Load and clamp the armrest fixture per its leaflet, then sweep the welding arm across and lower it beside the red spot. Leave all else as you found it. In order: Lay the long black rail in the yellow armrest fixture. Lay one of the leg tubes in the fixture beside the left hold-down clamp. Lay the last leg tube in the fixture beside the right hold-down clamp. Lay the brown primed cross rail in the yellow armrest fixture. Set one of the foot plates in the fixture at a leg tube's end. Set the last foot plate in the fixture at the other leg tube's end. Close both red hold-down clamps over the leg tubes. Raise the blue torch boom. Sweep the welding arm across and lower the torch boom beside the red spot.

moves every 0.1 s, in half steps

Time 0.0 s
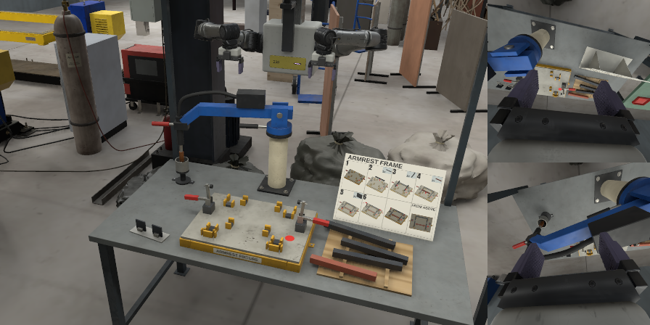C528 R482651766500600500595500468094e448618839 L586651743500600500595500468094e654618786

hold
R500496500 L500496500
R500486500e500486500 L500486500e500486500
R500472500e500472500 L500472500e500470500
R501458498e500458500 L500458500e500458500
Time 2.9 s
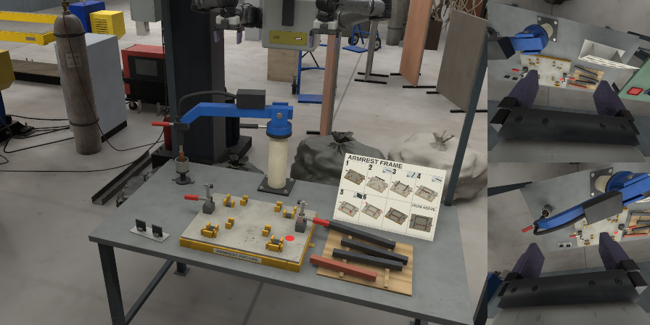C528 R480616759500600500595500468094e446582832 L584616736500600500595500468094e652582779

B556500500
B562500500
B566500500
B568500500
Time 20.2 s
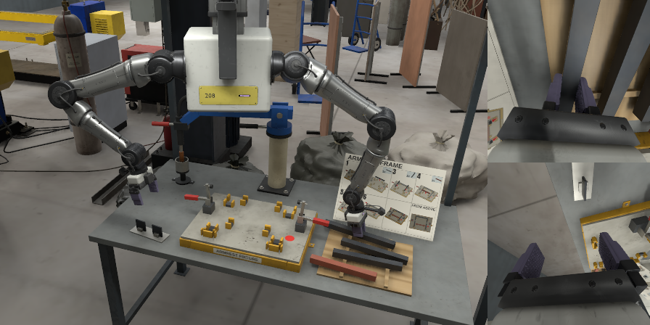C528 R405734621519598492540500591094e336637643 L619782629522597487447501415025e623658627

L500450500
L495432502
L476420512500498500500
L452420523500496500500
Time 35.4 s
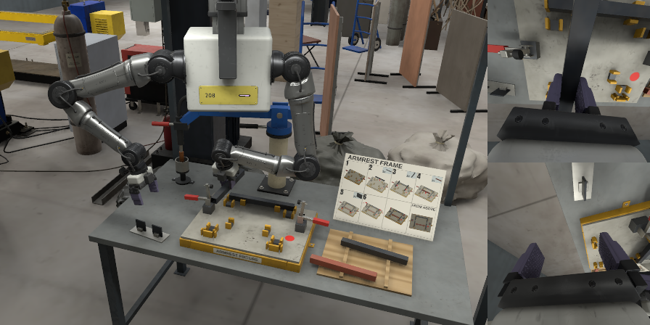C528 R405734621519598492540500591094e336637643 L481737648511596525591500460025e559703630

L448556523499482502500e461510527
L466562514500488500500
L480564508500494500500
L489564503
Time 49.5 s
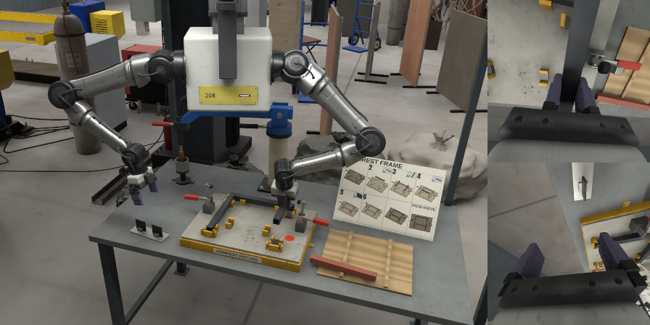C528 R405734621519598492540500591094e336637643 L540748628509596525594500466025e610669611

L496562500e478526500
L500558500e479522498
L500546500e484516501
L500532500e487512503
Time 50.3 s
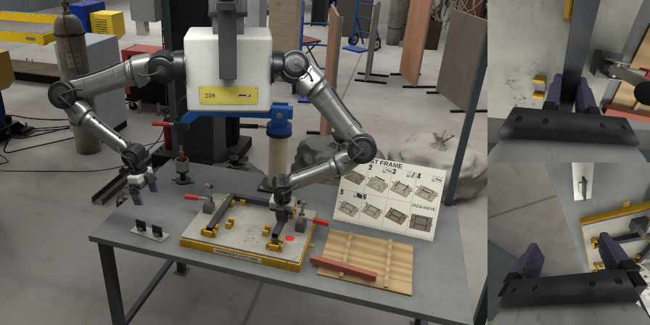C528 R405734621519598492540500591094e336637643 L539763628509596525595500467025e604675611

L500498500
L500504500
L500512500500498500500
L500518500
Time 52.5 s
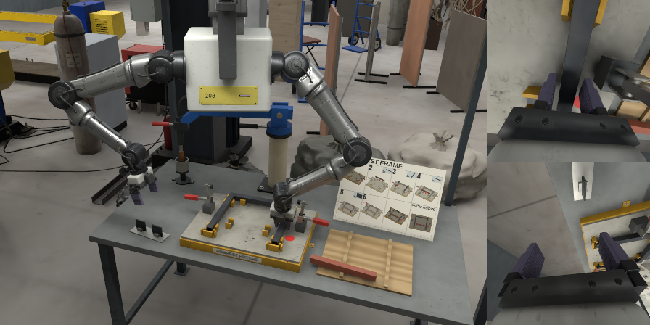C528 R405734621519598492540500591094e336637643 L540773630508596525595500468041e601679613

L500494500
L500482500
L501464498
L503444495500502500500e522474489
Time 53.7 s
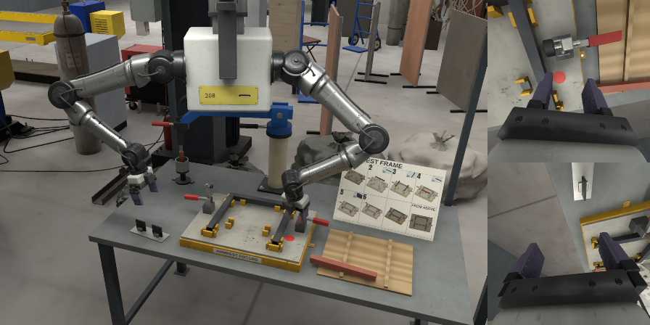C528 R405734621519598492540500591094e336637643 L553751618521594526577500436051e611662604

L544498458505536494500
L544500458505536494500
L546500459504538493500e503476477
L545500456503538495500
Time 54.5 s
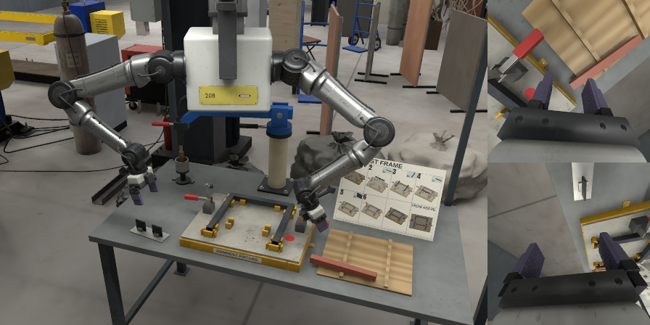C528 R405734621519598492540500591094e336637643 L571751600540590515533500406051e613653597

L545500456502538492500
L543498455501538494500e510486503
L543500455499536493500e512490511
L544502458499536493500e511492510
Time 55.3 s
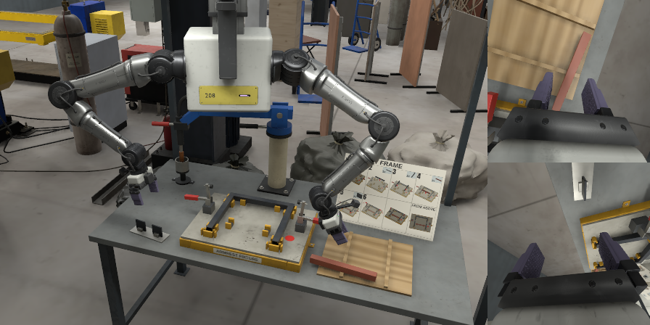C528 R405734621519598492540500591094e336637643 L591752581551585488476500403051e617649598

L537532458497532494500e499514511
L530548468497526496500e492528512
L520552483499518497500
L505544489
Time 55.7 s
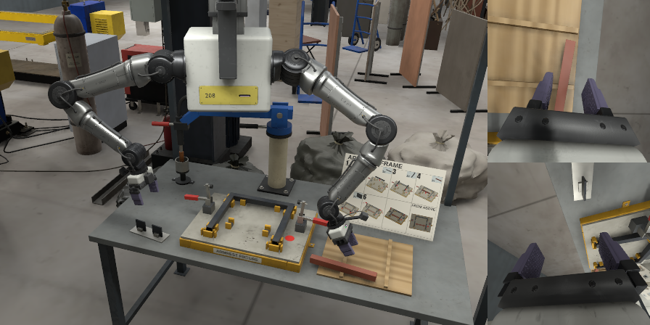C528 R405734621519598492540500591094e336637643 L597761574551583477458500409051e615653599

L499528497
hold
hold
L500500500
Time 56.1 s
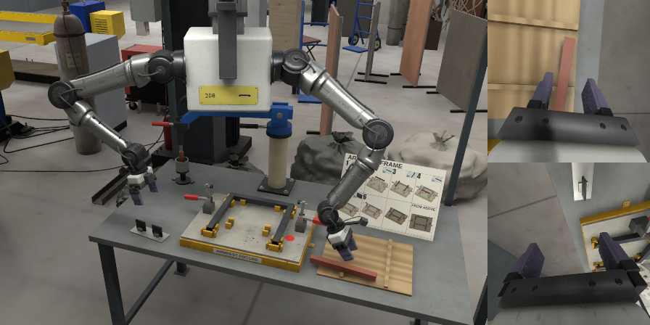C528 R405734621519598492540500591094e336637643 L597764573551583477458500409051e613656599

hold
L499504502501500503500
L498508504502500505500
L495516504505500512500
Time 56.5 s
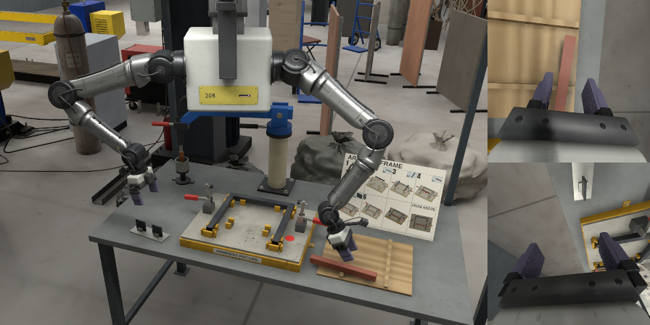C528 R405734621519598492540500591094e336637643 L597766574548584477458500409051e613656599

L490528506509500518500
L489538508512500524500
L487546511514500530500
L487550511512500529500
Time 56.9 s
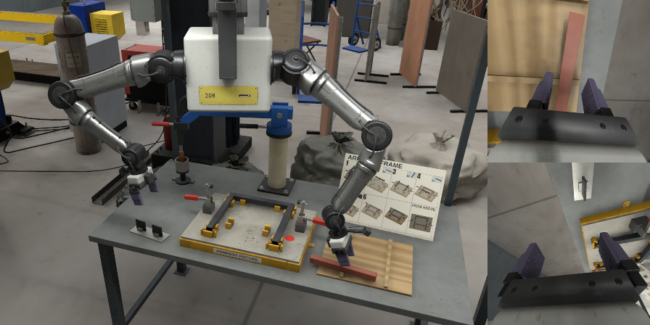C528 R405734621519598492540500591094e336637643 L595774576532593485458500409051e612657599

L488550510510500523500
L490544506506500514500
L496536503503500508500
L499524502
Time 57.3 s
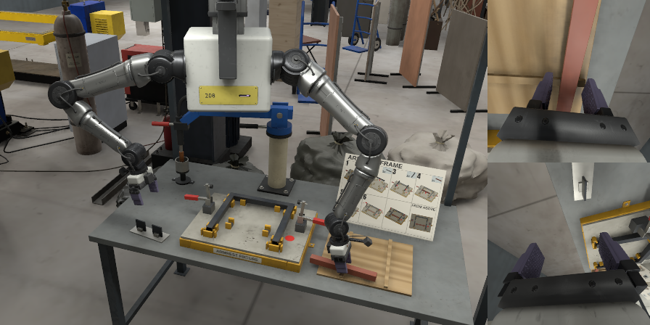C528 R405734621519598492540500591094e336637643 L593782577524596489458500409051e609662599

hold
L500502500
hold
L502500501500500500460
L500500500500500500460
L500500500500500500460
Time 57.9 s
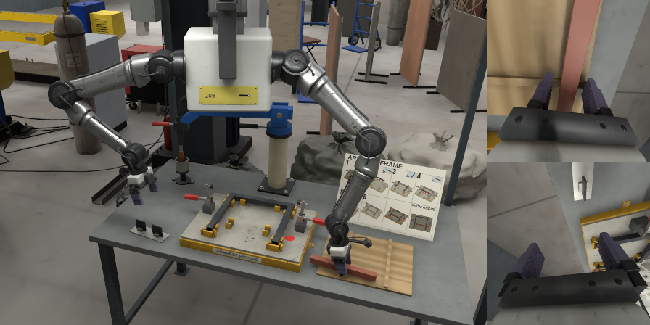C528 R405734621519598492540500591094e336637643 L593783577523597489458500409051e608663599

hold
L500500500500500500460
L500500500500500500461
hold
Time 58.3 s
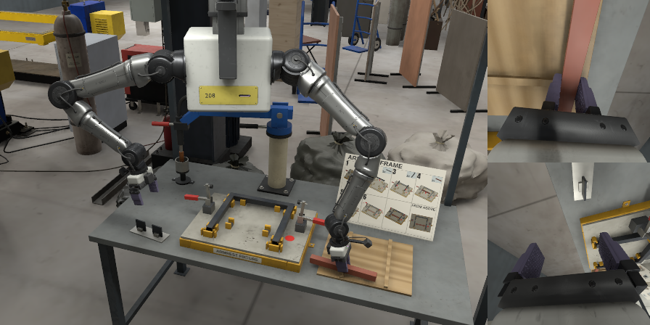C528 R405734621519598492540500591094e336637643 L593783577523597489458500409025e608663599

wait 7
L499500502
hold
hold
L500486500
L497470501
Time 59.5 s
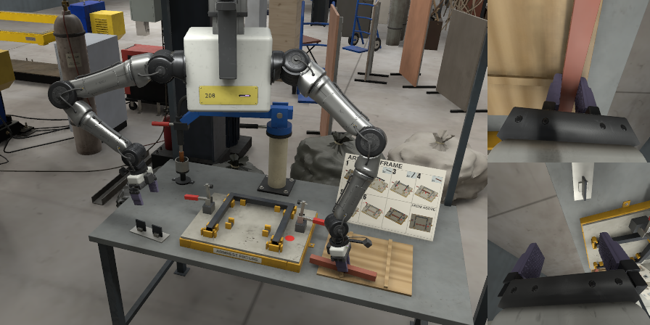C528 R405734621519598492540500591094e336637643 L593783577523597489458500409025e608663599

L498448499e527460496
L495430502
L476414512
L454412528501498498500
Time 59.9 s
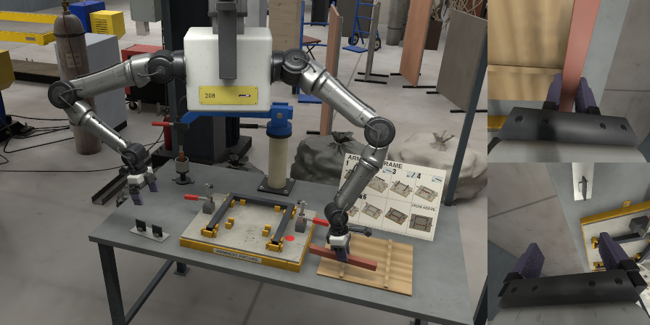C528 R405734621519598492540500591094e336637643 L591769578523597489458499409025e615653600

L429432542
L413456552500498500500
L401480557500496500500
L397492560
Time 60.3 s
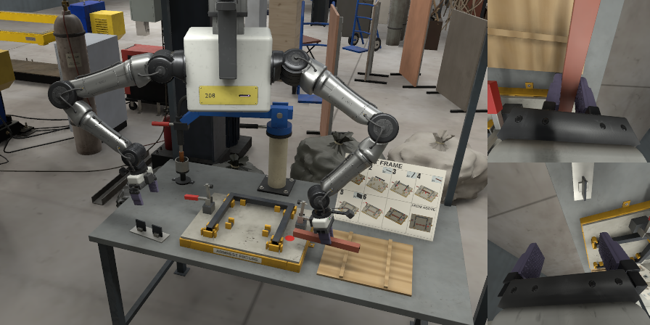C528 R405734621519598492540500591094e336637643 L574759588525596489460500409025e616653602

L397498560501496498500e454554481
L399498560e447558481
L399500560498496499500e441562488
L398500562500496500500e436564494
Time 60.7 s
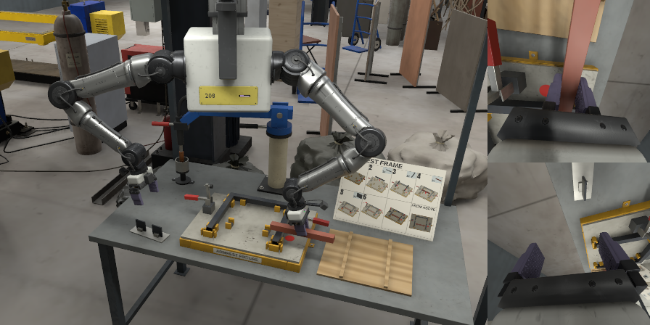C528 R405734621519598492540500591094e336637643 L553759601526596489462500407025e606665598

L398500562500496500500e430566496
L399498560e424566499
L399498560501498498500
L399498560501496498500
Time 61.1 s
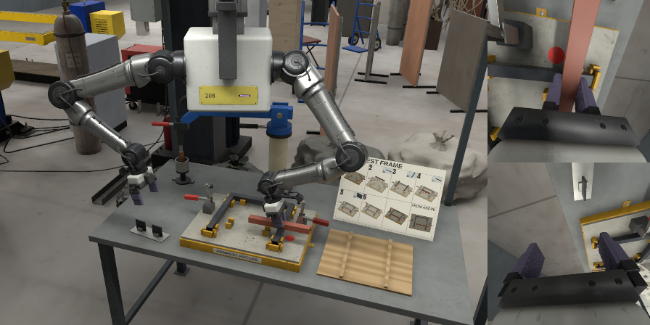C528 R405734621519598492540500591094e336637643 L535759612527596490464500407025e591678598

L402500560
L405500557500496500500
L414504553
L425508545500498500500
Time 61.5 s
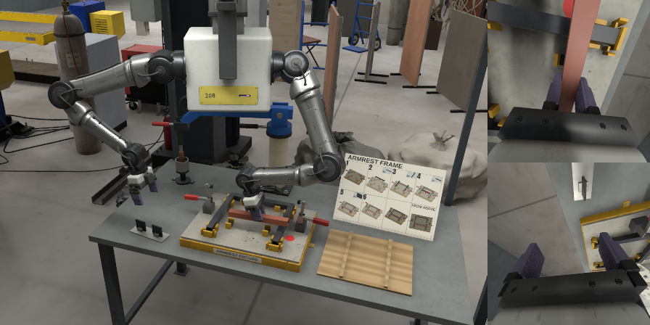C528 R405734621519598492540500591094e336637643 L515759624528595491467501406025e573690603

L449512530e445524515
L471514517500498500500e465514507
L490510506
hold
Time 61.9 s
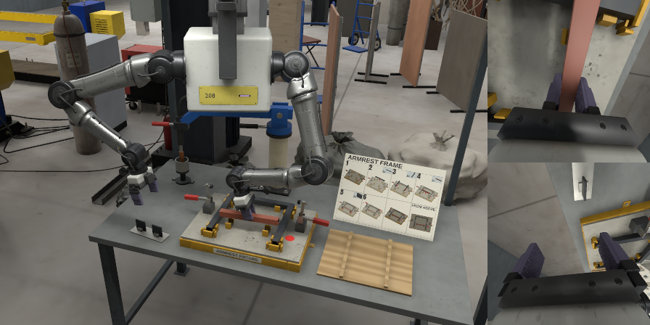C528 R405734621519598492540500591094e336637643 L506762629529595491468500405025e565694605

hold
hold
L501504498
L501512498
L501516498498500499500
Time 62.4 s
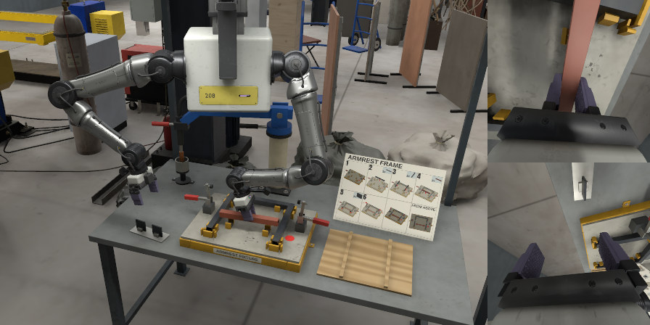C528 R405734621519598492540500591094e336637643 L506764629528595491468501405025e565694606

L498514499
L493510501
L490506502
L493506501501500503500
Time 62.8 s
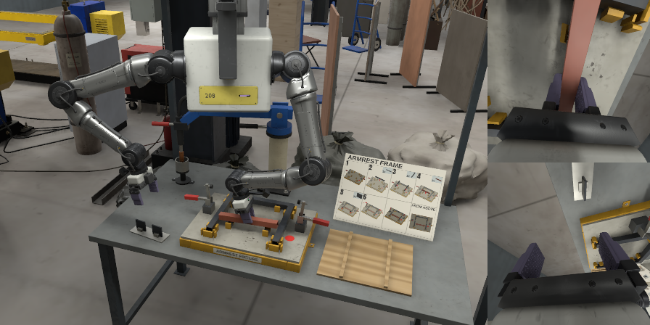C528 R405734621519598492540500591094e336637643 L505766629529595490468500405025e563695607

L497508501503500508500
L500512500
L500514500
L500516500
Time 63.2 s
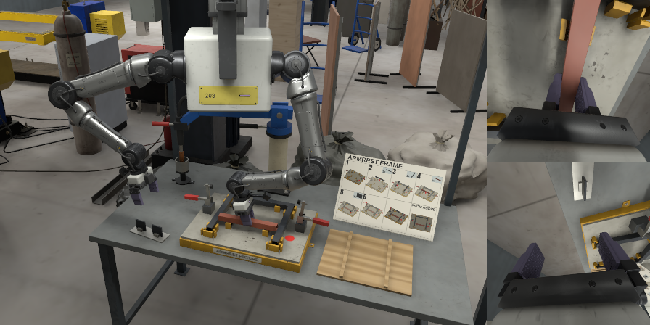C528 R405734621519598492540500591094e336637643 L505769629525596491468500405025e564695607

L503514499501500503500
L501514498
L503512499500500500500
L500508500
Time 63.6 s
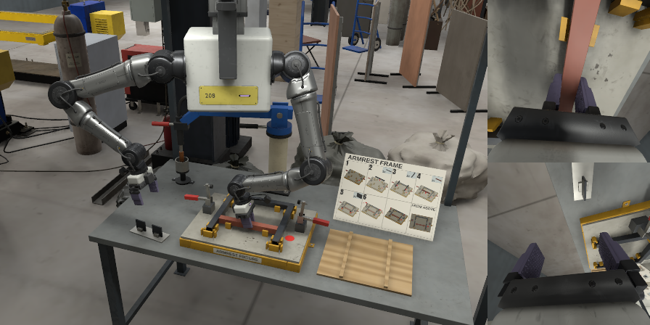C528 R405734621519598492540500591094e336637643 L505772629524597492468500405025e564695608

hold
hold
L500498500500500500500
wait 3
L500500500500500500516
hold
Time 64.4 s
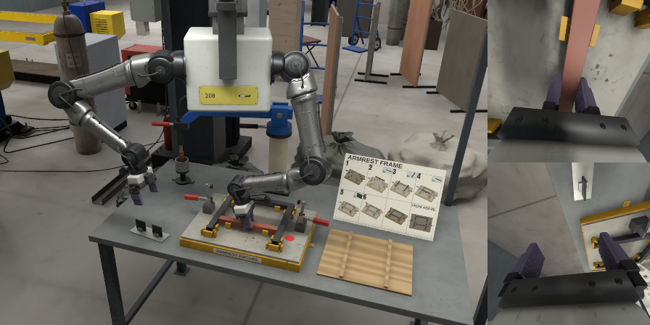C528 R405734621519598492540500591094e336637643 L505773629525597491468500405025e564695608

hold
hold
hold
L500490500
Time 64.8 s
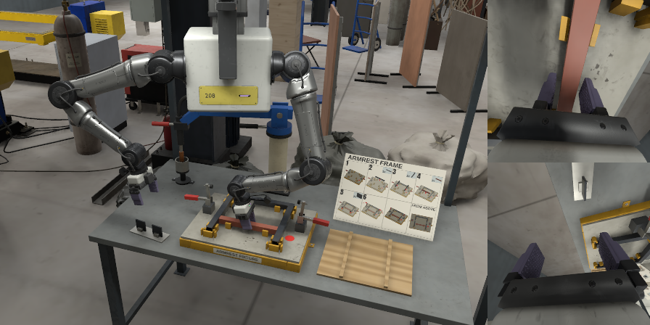C528 R405734621519598492540500591094e336637643 L505773629525597491468500405041e564695608

L500478500
L502458496
L507440495
L525432477503500504500
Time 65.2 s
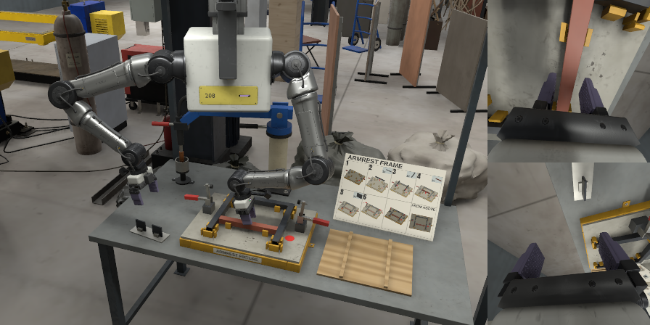C528 R405734621519598492540500591094e336637643 L505764629524597491468500405041e567694606

L549436458503500508500
L570454439503500511500
L580474433504500513500e601430466
L585490431505500516500
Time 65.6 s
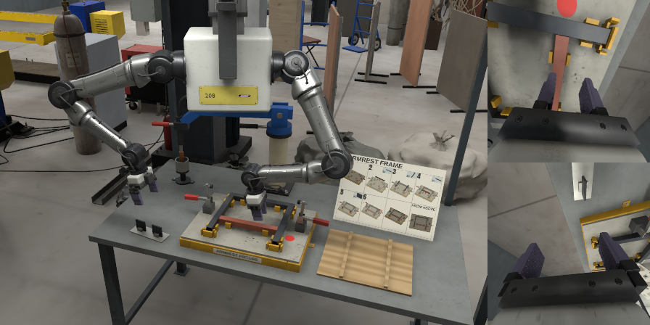C528 R405734621519598492540500591094e336637643 L518755618517598494468500405041e584683599

R500502500500500500460 L589496431505500516500
R502510505502500501460 L596500444505500516500
R503522511503500504460 L599498457505500516500
R506540519503500508500 L605498475505500516500
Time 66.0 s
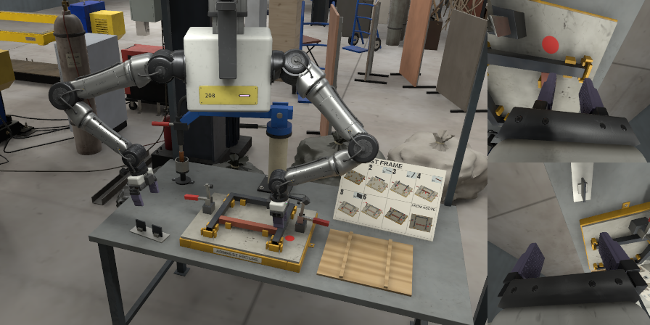C528 R405736622518598492540500591094e337639643 L537754606505600498468500405041e605667600

R507554526503500511500 L608500491505500516500
R509562531503500511460 L608500513506500514500
R508564529503500511460 L606500530505500512500e566432552
R506564528505500512462 L601500545503500511500
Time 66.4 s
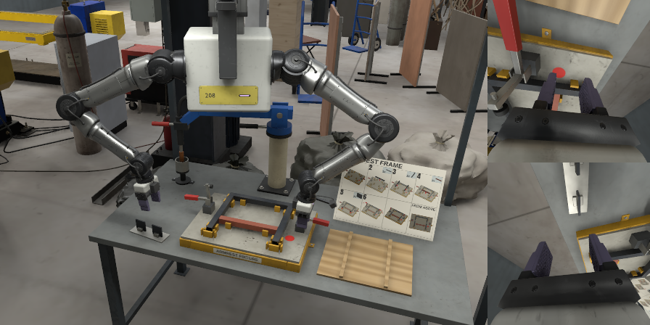C528 R407749628511599495540500591059e341650645 L559754608495600502468500405041e621652610

R508564529505500512500 L595500556502500510500
R507564530506500510500 L585500562503500508500
R507562530506502510500 L573500555503500508500
R504550522504500509500 L553500541
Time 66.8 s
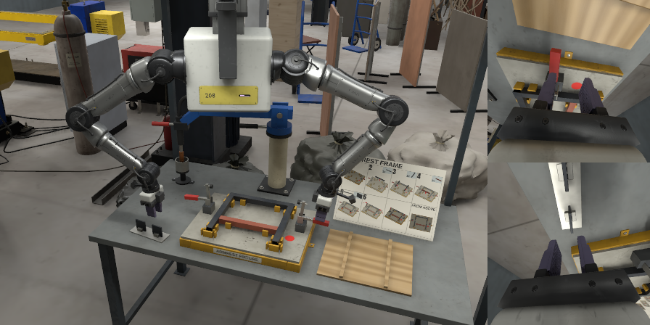C528 R408762634504600499541499591030e347661647 L577754619488599504468500405041e630642622

R505536516503500508500 L535500527501500503500
R502520510 L515500514
L504500505
hold
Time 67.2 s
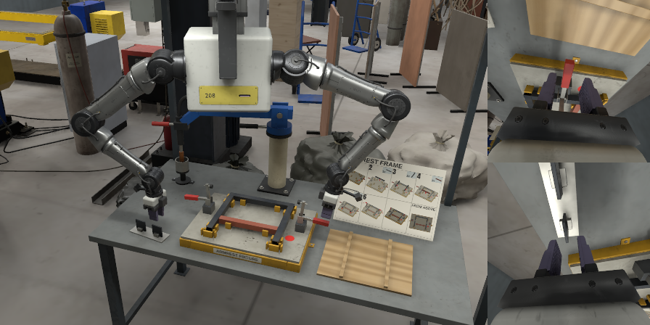C528 R409767636500600500541500591030e350665648 L581754623487599504468500405041e631639625

R499500497
hold
R499510497500502500500
R498524495500506500500
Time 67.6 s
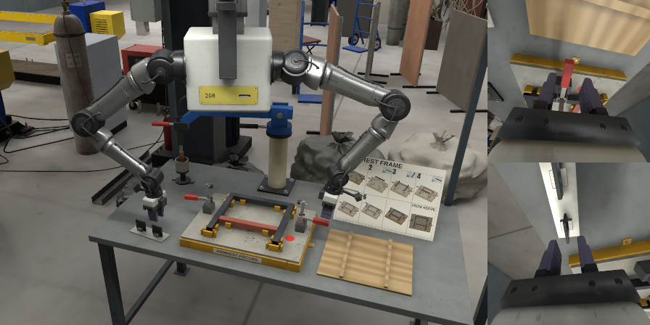C528 R409768636500600500541500591030e350666648 L581754623487599504468500405041e631639625

R497540494500508500500
R497548494500510500500
R497546496
R499536497
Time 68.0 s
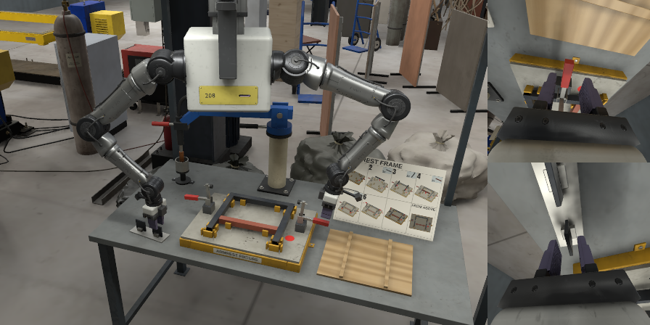C528 R408778634500600500546500589030e354671649 L581754623487599504468500405041e631639625

R500522500
R500508500
hold
R500498500498500499470
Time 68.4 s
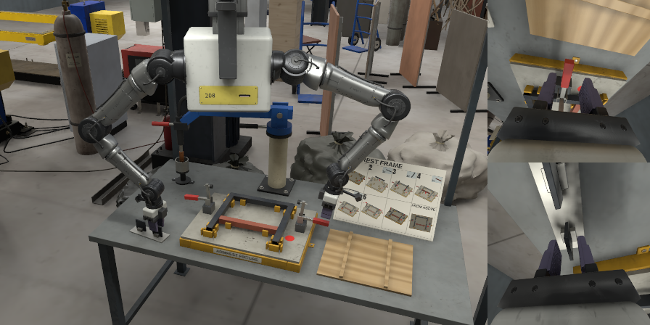C528 R408779634500600500546500589030e356672649 L581754623487599504468500405041e631639625

hold
hold
hold
hold
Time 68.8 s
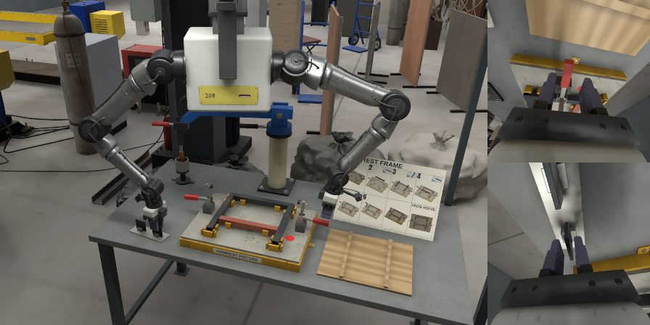C528 R408779634500600499546500589017e355672649 L581754623487599504468500405041e631639625

hold
hold
hold
hold
hold
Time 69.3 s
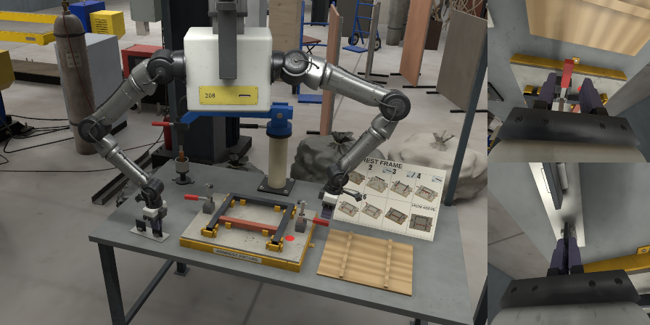C528 R408779634500600499546500589005e355672649 L581754623487599504468500405041e631639625

Re499500488
Re498498474
Re497498467
Re498498465
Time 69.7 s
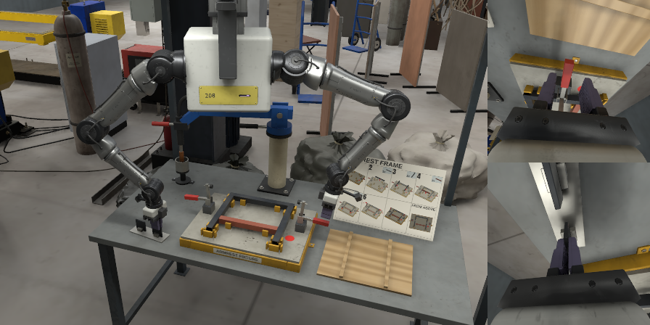C528 R408779634500600499546500589005e355672645 L581754623487599504468500405041e631639625

Re498498465
R500498500e499496468
R498486499
R498470499
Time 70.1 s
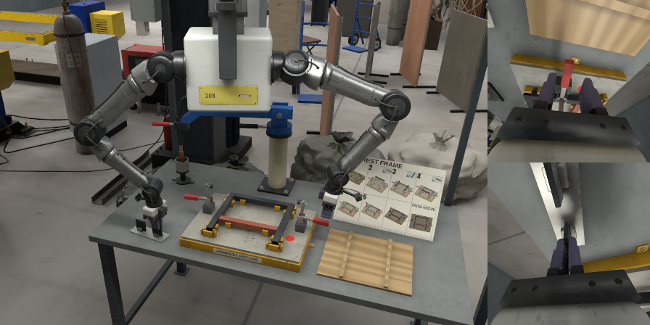C528 R408778634500600499546500589005e354671639 L582754623487599504468500405041e631639625

R500452500
R506436497 L500500500
R519418494
R536412487
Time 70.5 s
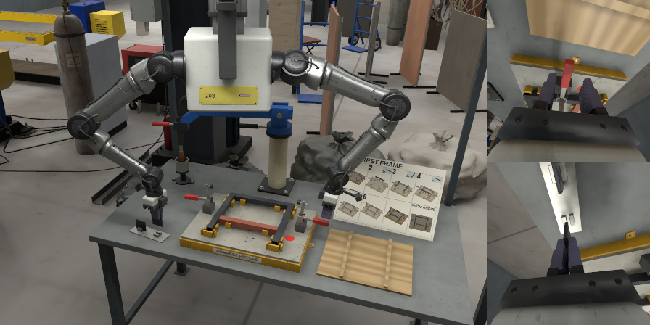C528 R410766634500600499546500589005e349664639 L581754623487599504468500405041e631639625

R562422480500498500500
R583442475500496500500
R601466471e544554467
R606484469500496500500e560568461
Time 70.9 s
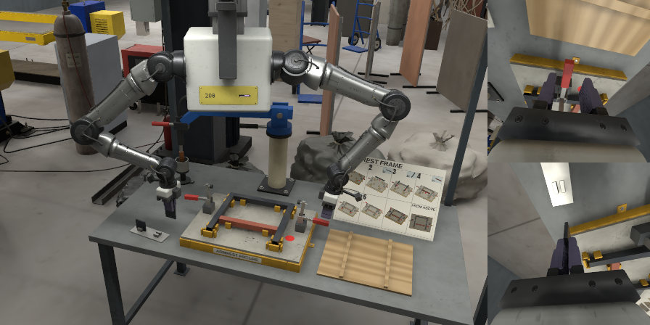C528 R428753628500600499545500589005e353669636 L581754623487599504468500405041e631639625

R608494466500496500500
R607498467501496498500
R606500469501496498500
R607500467500496500500
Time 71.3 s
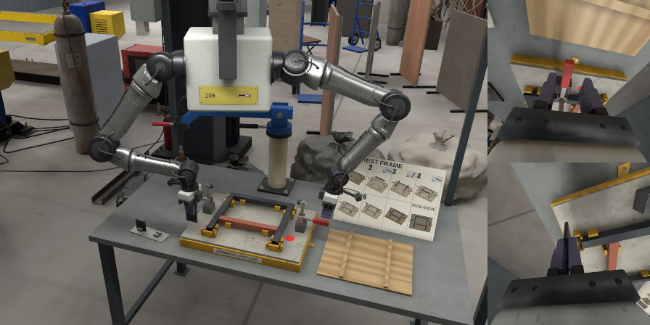C528 R447752622501600500542500591005e368683629 L581754623487599504468500405041e631639625

R607500467500496500500
R607498467500496500500
R605498466500496500500e599542461
R607498467500496500500e601534462
